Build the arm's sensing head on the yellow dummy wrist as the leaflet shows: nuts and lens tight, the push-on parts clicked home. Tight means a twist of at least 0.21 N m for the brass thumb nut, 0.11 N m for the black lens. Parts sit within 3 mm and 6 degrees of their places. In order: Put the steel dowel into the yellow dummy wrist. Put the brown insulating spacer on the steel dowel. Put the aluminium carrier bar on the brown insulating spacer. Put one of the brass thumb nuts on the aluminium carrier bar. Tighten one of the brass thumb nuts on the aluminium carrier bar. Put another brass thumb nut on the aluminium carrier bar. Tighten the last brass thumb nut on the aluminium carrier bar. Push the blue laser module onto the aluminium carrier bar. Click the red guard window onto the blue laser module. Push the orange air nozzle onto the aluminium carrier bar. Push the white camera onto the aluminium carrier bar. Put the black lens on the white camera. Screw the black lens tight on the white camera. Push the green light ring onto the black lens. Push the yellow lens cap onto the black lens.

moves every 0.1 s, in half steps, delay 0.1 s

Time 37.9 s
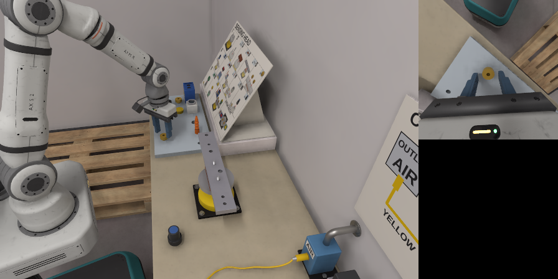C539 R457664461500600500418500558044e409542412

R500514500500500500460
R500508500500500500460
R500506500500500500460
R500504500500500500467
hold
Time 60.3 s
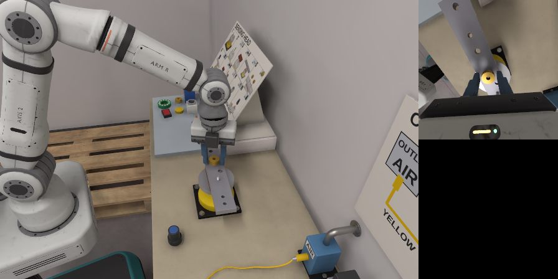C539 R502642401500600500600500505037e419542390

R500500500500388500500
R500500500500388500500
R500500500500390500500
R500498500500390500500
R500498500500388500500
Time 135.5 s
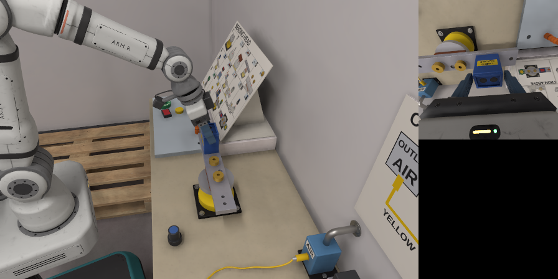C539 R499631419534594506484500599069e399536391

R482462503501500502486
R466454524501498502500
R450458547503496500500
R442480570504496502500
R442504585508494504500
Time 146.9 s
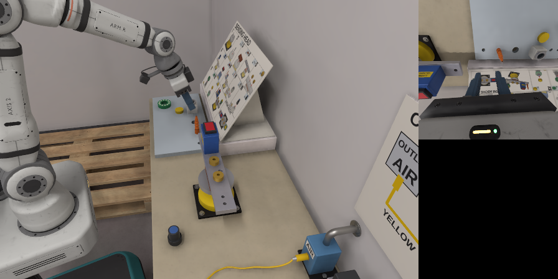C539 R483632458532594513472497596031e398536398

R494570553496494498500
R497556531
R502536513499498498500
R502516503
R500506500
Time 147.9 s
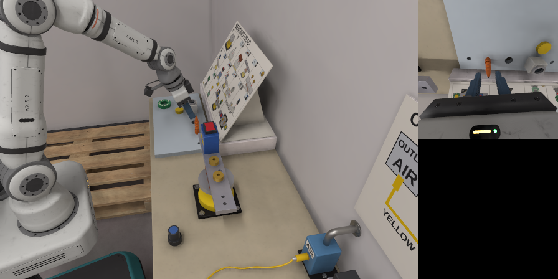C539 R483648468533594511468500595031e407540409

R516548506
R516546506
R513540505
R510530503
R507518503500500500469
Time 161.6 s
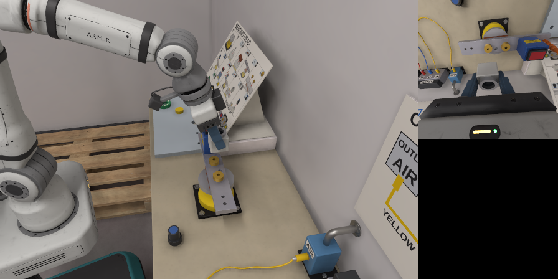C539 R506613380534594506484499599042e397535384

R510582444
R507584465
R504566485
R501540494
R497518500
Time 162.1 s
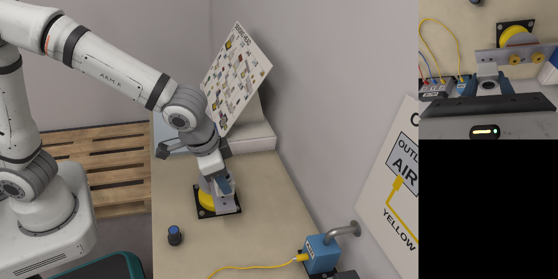C539 R508631369534594506484500599042e405537381

hold
hold
R500498500
R500500500
R500504500
R500510500
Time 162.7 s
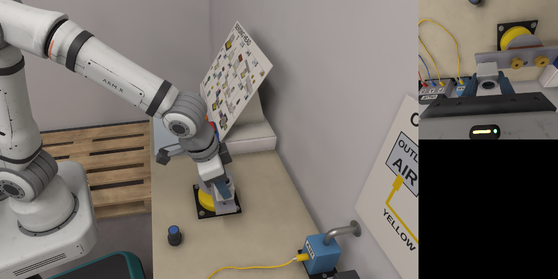C539 R508634369534594506484500599042e406537381

R500514500
R500516500
R500512500
R500508500
hold
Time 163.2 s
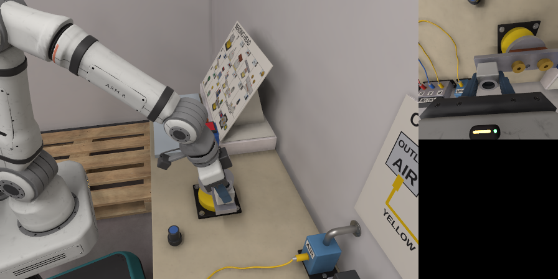C539 R508638369534594506484500599042e408538380

hold
hold
R500506500
R500512500
R502516499
R503516500
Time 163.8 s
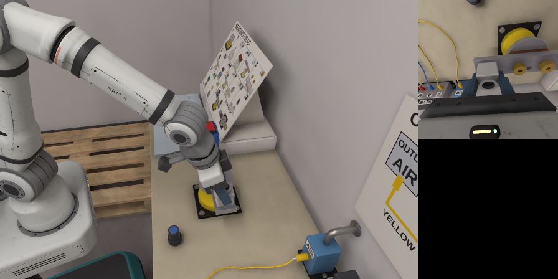C539 R508639369534594506484500599042e409538380

R503520500
R503524500
hold
hold
R502514499
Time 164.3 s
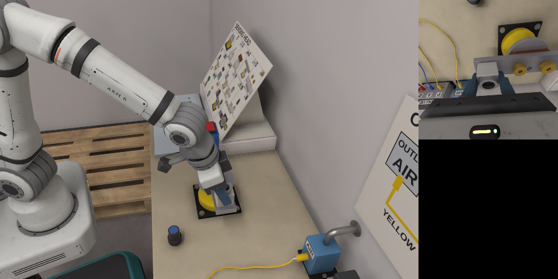C539 R508640369534594506484500599042e409538380

R500506500
R500500500
R499496498
hold
hold
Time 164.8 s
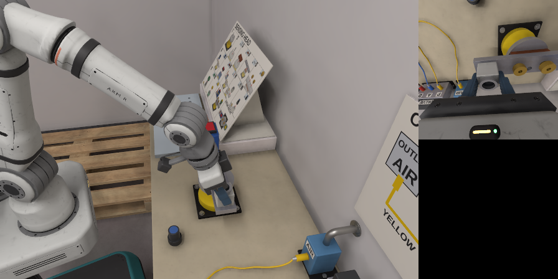C539 R508640369534594506484500599042e409538380

R499494498500500500511
hold
hold
R498498501
hold
hold
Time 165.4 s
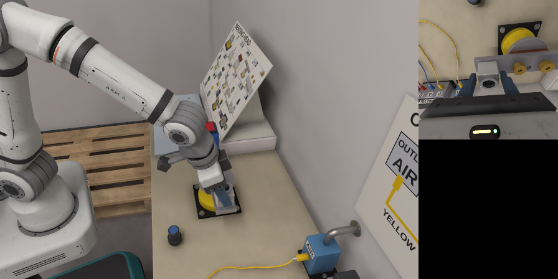C539 R508639369534594506484500599053e408538380

hold
hold
R497494500
R494484499
R489470498
R479464495500498503500
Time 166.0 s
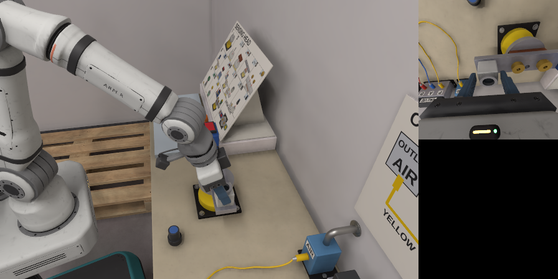C539 R507635369534594506484500599053e405537381

R451476486494490509500
R423498478492480516500
R417522476489474520500
R422542477489472522500
R432556480490472524500
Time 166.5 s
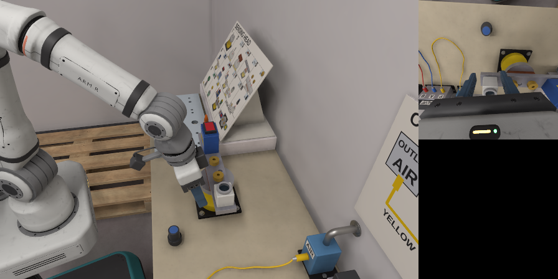C539 R491635364522597504468504595053e398535381

R438562482492472523500
R447570484493472522500
R458572486495476521500
R474558491498484514500
R489540498499490508500
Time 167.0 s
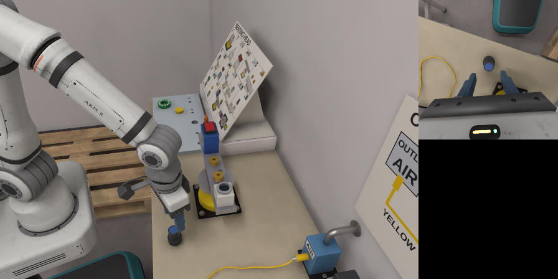C539 R477653359502600500446501584053e404537379

R496518501
R500506500
hold
hold
R500510500
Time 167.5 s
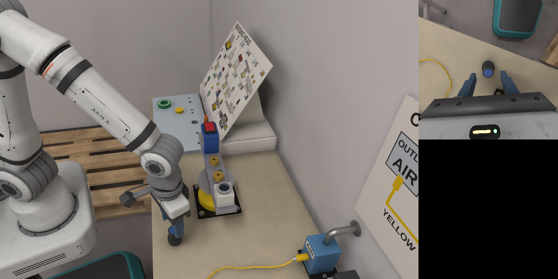C539 R476657359500600500443500582053e408538378

R500520500
R500534500
R500542500
R500542500
R500534500
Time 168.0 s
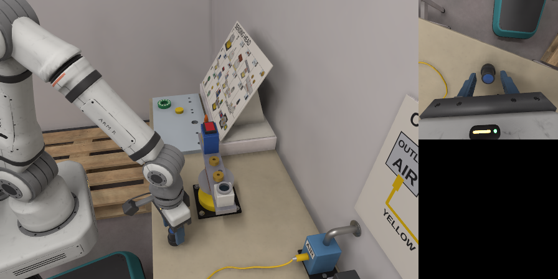C539 R476665359500600500443500582053e412539377

R500526500
R500516500500500500460
R500510500500500500460
R500506500500500500460
R500502500500500500460
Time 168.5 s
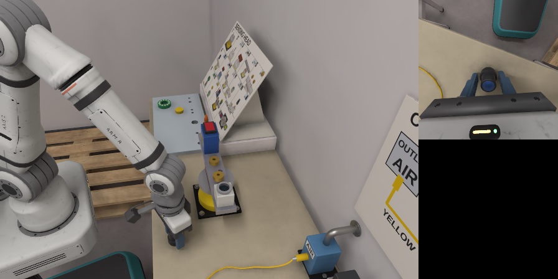C539 R476670359500600500443500582040e417541375

R500500500500500500464
hold
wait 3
R500492500
R500482500
R503462500499498498500
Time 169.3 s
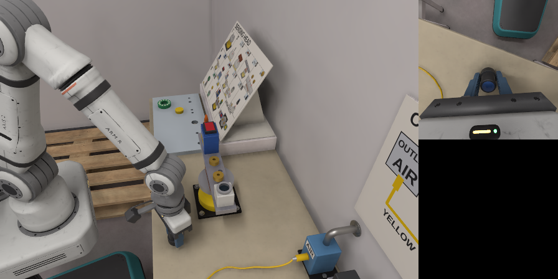C539 R476669359500600500443500582034e417541375

R507442503499494498500
R516422506500488497500
R530410508500484497500
R540408511500482500500
R545412512500480500500
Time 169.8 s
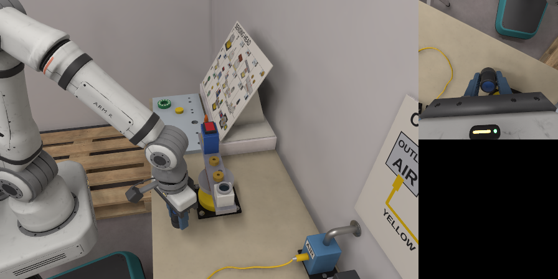C539 R482648361501600500434501575034e406537379

R552416515500478500500
R556418517500478500500
R563424519500480500500
R568432520500482500500
R570456519501484502500
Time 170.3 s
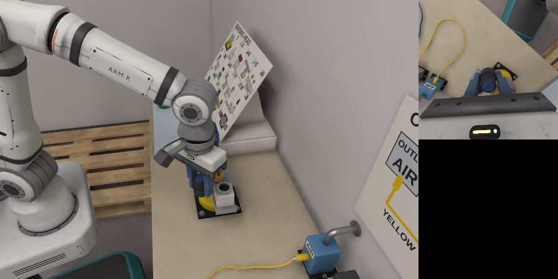C539 R498626366501600500421501561034e410538381

R565482520501488502500
R544506513501492502500
R516520506
R503516500500498500500
hold
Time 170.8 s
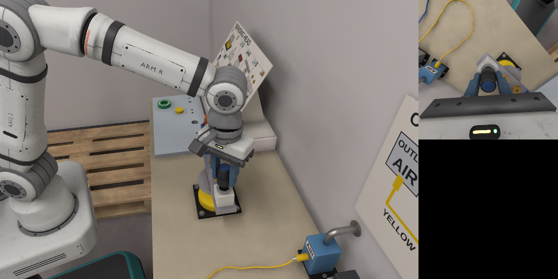C539 R507627369500600500417500556034e419541380

hold
hold
R499504498
R499510498
R500514500
R500514500
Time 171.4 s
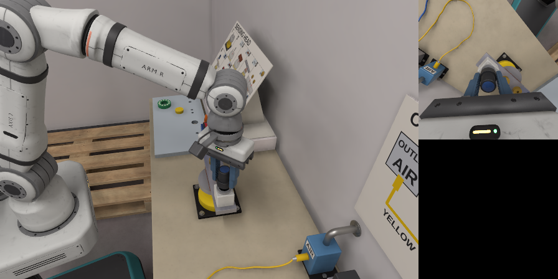C539 R507628369499600500417500555034e419542380

R500510500
R500506500
hold
hold
R500502500500544500500
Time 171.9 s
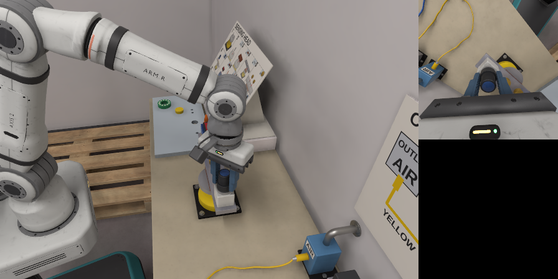C539 R507630369500600500417500555034e420542380

R500502500500590500500
R500504500500606500500
R500506500500608500500
R500506500500608500500
R499506498500608500500
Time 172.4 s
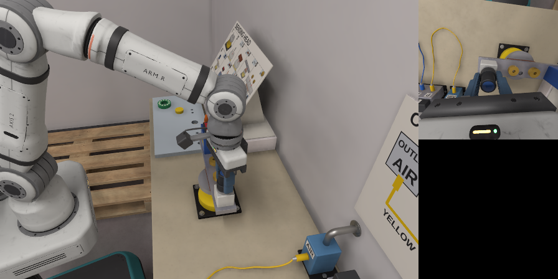C539 R507631369500600500475500597034e420542380

R499506498500610500500
R497506500500610500500
R497506500500608500500
R498506501498608501500
R500506500498608501500
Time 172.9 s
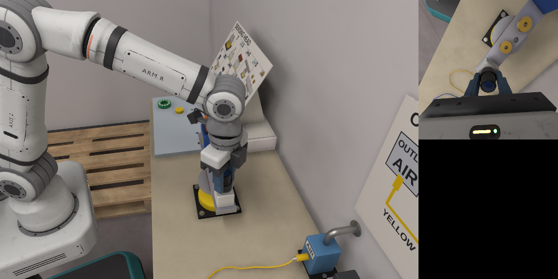C539 R507631369501600500576499565034e420542380

R500506500500608500500
R500506500500608500500
R498506501500608500500
R498506501500608500500
R500506500501608502500
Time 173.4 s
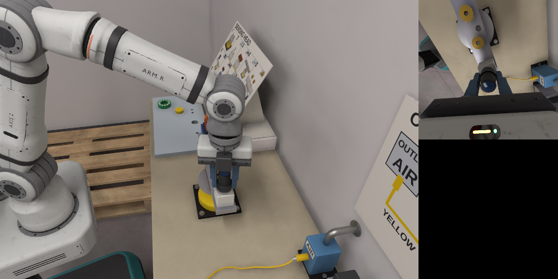C539 R507631369501600500596499471034e420542380

R500506500501610502500
R498504501500610500500
R498502501500608500500
R500500500501600502511
R500500500501564502500
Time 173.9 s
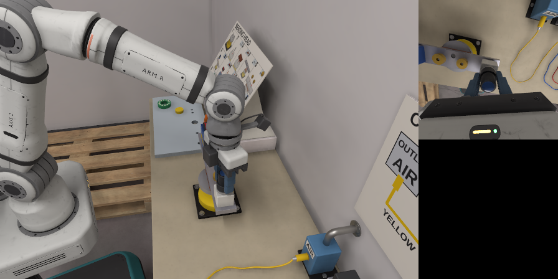C539 R507631369500600500526500404034e420542380

hold
hold
hold
hold
R500498500500454500500
R500498500500408500500
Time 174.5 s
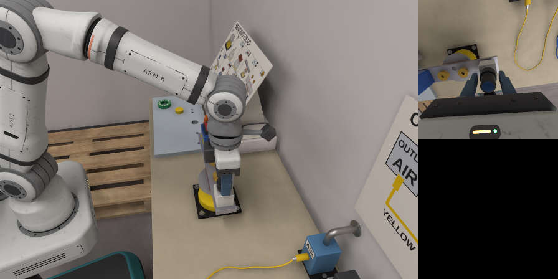C539 R507631369500600500512500401045e420542380

R500500500500390500500
R500500500500388500500
R500500500500388500500
R500500500500390500500
R498500501500390500500
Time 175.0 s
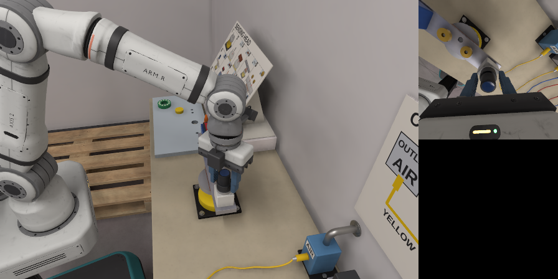C539 R507631369500600500587500450045e420542380

R500500500500388500500
R500500500500388500500
R500500500500390500500
R500500500500390500500
R499500498500390500500
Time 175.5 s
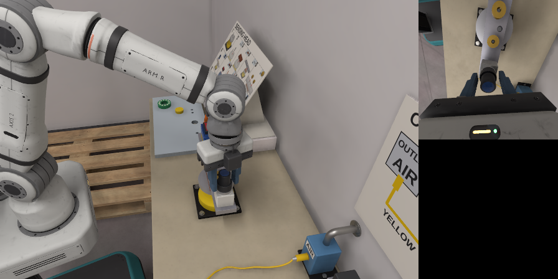C539 R507631369500600500581500559045e420542380

R499500498501388502500
R500500500501388502500
R501500502500390500500
R500500500500390500500
R500498500500388500500
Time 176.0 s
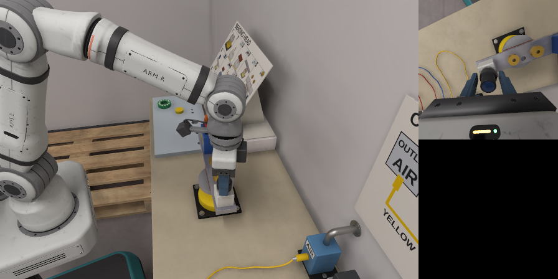C539 R507631369500600500490500599045e420542380

R500500500500388500500
R500500500500390500500
R500500500500390500500
R500500500500388500500
R500500500500388500500
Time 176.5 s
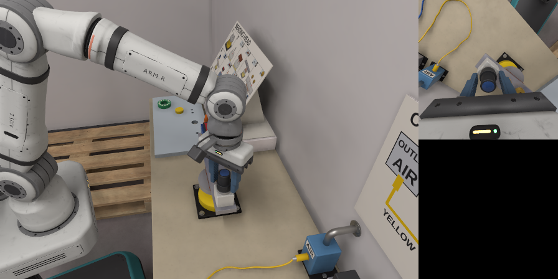C539 R507631369500600500413500550045e420542380

R500498500500390500500
R500500500500390500500
R500500500502388499500
R499500498502388499500
R499498498500390500500
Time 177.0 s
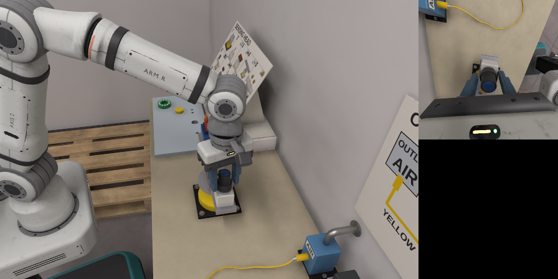C539 R507631369500600500414500450045e420542380

R500500500499398498500
R501500502500436500500
R500500500500476500500
R500500500
R498500501500500500460
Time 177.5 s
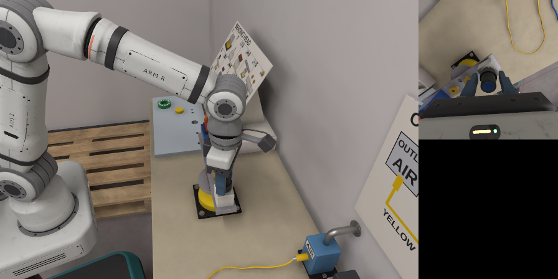C539 R507631369500600500467500406045e420542380

R500500500500502500460
R500500500500502500460
R499498498500500500460
R500498500500500500464
hold
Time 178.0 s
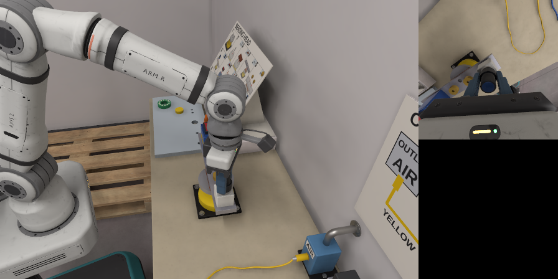C539 R507631369500600500467500406035e420542380

R500498500500508500500
R500500500500546500500
R500502500500588500500
R500504500500608500500
R500504500500610500500
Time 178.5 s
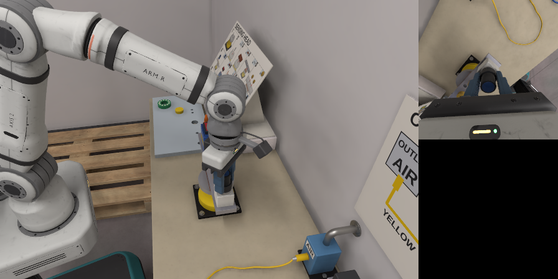C539 R507631369500600500429500429035e420542380

R500506500500610500500
R500506500500612500500
R500506500500612500500
R500506500500610500500
R500506500500610500500
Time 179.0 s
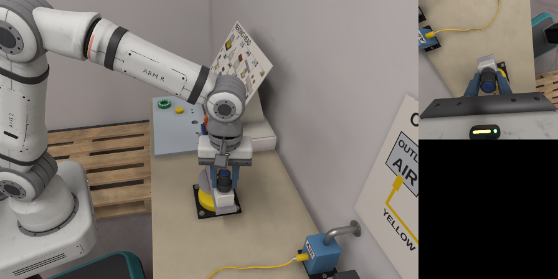C539 R507631369500600500401500516035e420542380

R500506500500612500500
R500506500500612500500
R500506500500610500500
R500506500500610500500
R500506500500612500500
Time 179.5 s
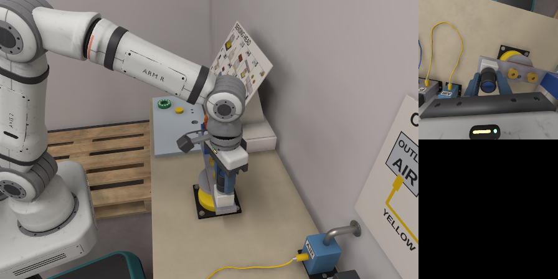C539 R507631369500600500464500593035e420542380

R500506500500612500500
R500506500500612500500
R500506500500610500500
R500506500500610500500
R500506500500612500500
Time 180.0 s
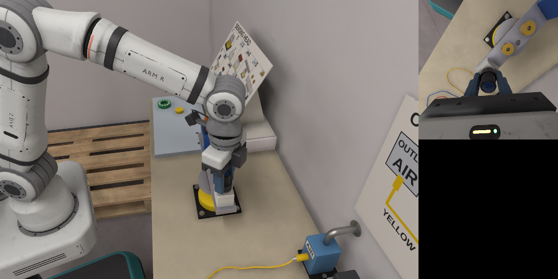C539 R507631369500600500570500571035e420542380

R500506500500612500500
R500506500500610500500
R500506500500610500500
R500506500500612500500
R500506500500612500500
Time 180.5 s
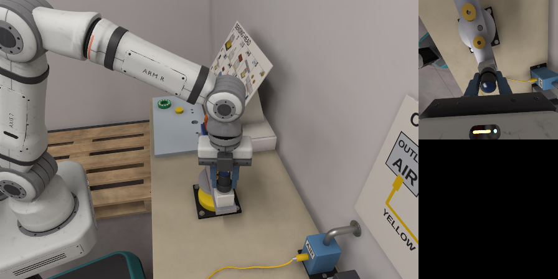C539 R507631369500600500597500474035e420542380

R500504500500610500500
R500502500500610500500
R500502500500612500500
R500500500500604500510
R500498500500564500500
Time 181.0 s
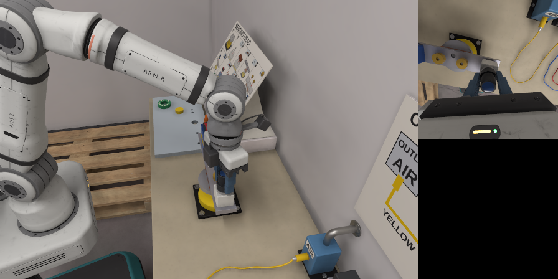C539 R507631369500600500527500404035e420542380

R500498500500524500500
hold
hold
hold
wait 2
R500500500500452500500
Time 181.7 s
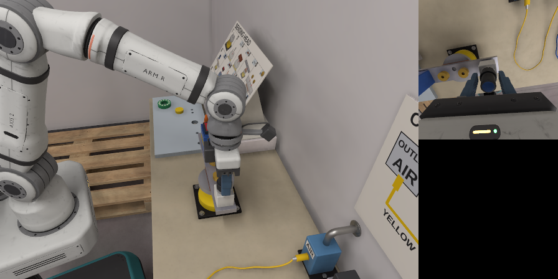C539 R507631369500600500508500400045e420542380

R500500500500406500500
R500500500500390500500
R497500500500390500500
R497500500500390500500
R500500500500388500500
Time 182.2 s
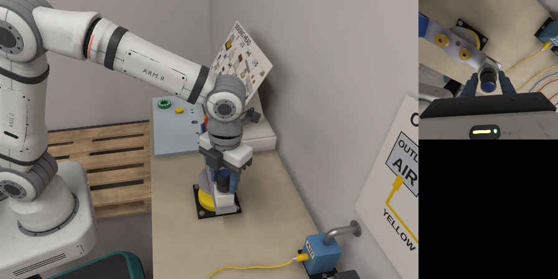C539 R507631369500600500581500441045e420542380

R502500499500388500500
R500500500500390500500
R500500500500390500500
R500500500500388500500
R500500500501388502500
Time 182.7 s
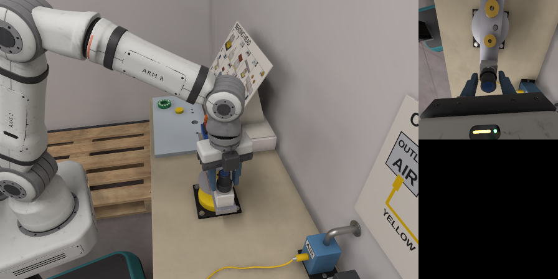C539 R507631369500600500591500541045e420542380

R498498501500390500500
R500500500500390500500
R500500500500388500500
R500500500500388500500
R500500500500390500500
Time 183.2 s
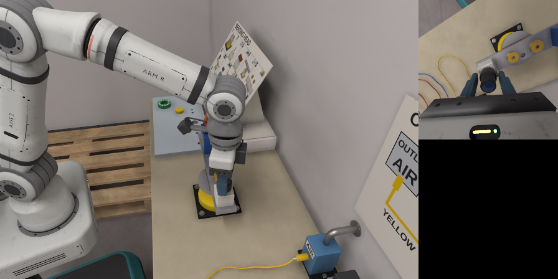C539 R507631369500600500510500599045e420542380

R500500500500390500500
R500500500500388500500
R500498500499388498500
R500498500499390498500
R500500500500390500500
